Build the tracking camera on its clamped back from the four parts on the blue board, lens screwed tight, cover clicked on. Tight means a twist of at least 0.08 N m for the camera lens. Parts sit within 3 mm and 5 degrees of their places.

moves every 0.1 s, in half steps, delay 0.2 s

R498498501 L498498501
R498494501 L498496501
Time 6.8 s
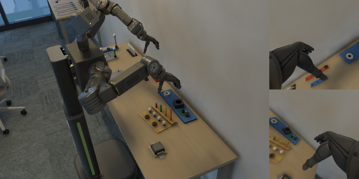C536 R523690505500600500590500544081t513490603i518589604m503590605r489590602l476588586e440665459 L506695622500600500410500456081t513510603i518411604m503410605r489410602l476412586e435631666

R498486501e500488500 L498486501e502488499
R496472501e500474500 L496474501e500474498
R496458501e500460500 L496458501e500460500
R496446501e502452500 L496446501e500452500
R498436501e504448501 L496436501e498446500
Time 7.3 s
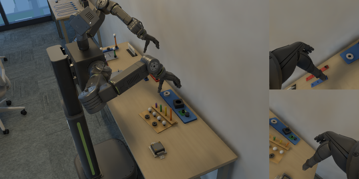C536 R523688505500600500590500544081t513490603i518589604m503590605r489590602l476588586e440663459 L507693622500600500410500456081t513510603i518411604m503410605r489410602l476412586e435629666

R498438501e504448501 L498440501e500446500
R498444501e502448500 L498444501e500448498
R496448501e500450500 L498448501e502450499
R496446501e500450500 L498446501e502450499
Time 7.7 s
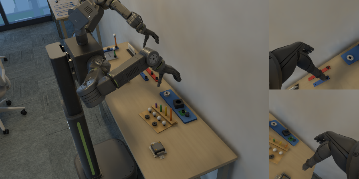C536 R523678505500600500590500544081t513490603i518589604m503590605r489590602l476588586e441654459 L506683622500600500410500456081t513510603i518411604m503410605r489410602l476412586e434620666

R496448501e500450500 L496448501e502450499
R498448501e502450500 L496448501e502450499
R498450501e500450500 L496452501e502450499
R498450501e500450500 L498450501e502450499
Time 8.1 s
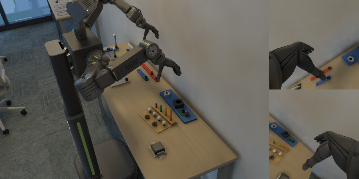C536 R523669505500600500590500544081t513490603i518589604m503590605r489590602l476588586e440646459 L507674622500600500410500456081t513510603i518411604m503410605r489410602l476412586e434611666

R498450501e500450500 L498450501e502450499
R496448501e500450500 L498448501e502450499
R496446501e500450500 L496448501e502450499
R496446501e500450500 L496448501e502450499
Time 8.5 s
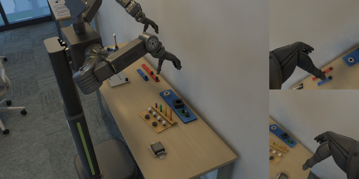C536 R523660505500600500590500544081t513490603i518589604m503590605r489590602l476588586e441635459 L507665622500600500410500456081t513510603i518411604m503410605r489410602l476412586e434601666

R498448501e502450500 L496448501e502450499
R498452501e500450500 L498454501e504450499
R498464501e498452500 L498464501e506454499
R496478501e496468499 L498478501
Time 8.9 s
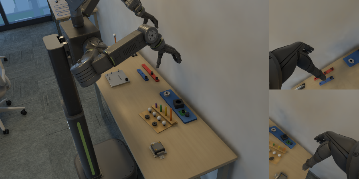C536 R523651505500600500590500544081t513490603i518589604m503590605r489590602l476588586e441626459 L506656622500600500410500456081t513510603i518411604m503410605r489410602l476412586e434592666

hold
hold
hold
B499498500
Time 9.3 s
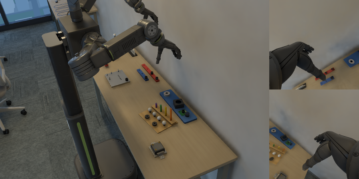C536 R523648506500600500590500544081t513490603i518589604m503590605r489590602l476588586e440622459 L507653623500600500410500456081t513510603i518411604m503410605r489410602l476412586e435588666

B495491500
B487478500
B480466500
R496500481 B475457500
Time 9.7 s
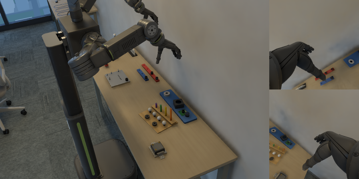C536 R523647504500600500590501544081t513490603i518589604m503590605r489590602l476588586e439622454 L507653621500600500410499456081t513510603i518411604m503410605r489410602l476412586e434588661

B473454499
B473455499
B477462500
B484472501
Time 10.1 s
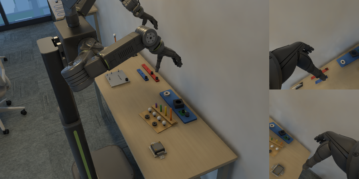C536 R521647483500600500590500544081t513490603i518589604m503590605r489590602l476588586e438622438 L505652600500600500410500456081t513510603i518411604m503410605r489410602l476412586e433588644

B492486500
hold
hold
L499500504
